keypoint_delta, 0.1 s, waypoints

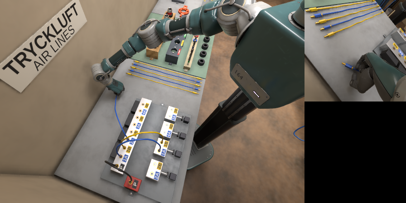R -227 798 513, -33 94 8, 94 33 2, 7, tips 17 31 106, 18 63 108, 6 43 74, -10 40 66, -21 39 60. Base. Camera 821, 1 88 48, 100 -2 0

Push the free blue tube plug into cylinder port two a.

R500502500496498500504502500t500500500i500500500m499500501r500500500l500500499 B500500500
